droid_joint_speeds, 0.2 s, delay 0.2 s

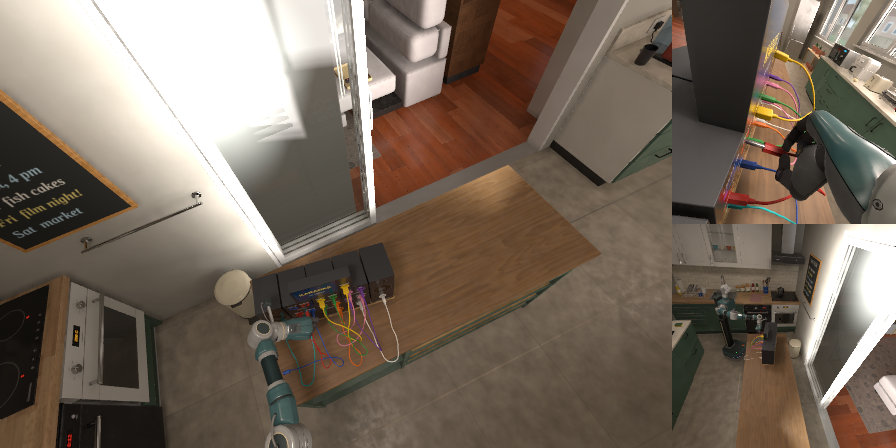R joints 102 19 -111 55 -120 91 -56, 754 -225 1055, 33 -12 -94, 12 -98 17, 0, tips 16 37 106, 19 53 108, 7 45 62, -10 43 55, -22 42 51. Torso joints 686. Base. Camera 483 -516 2213, 51 17 -84, 9 -99 -14

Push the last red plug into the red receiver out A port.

[0.01, 0.03, 0.02, 0.06, -0.04, -0.03, 0.16, 1.00, 0.000, 0.000, 0.000, 0.000, 0.000, 0.000, 0.000, 0.000, 0.000, 0.000, 0.000, 0.000, 0.000, 0.000, 0.000, 0.000, 0.000, 0.000, 0.00]
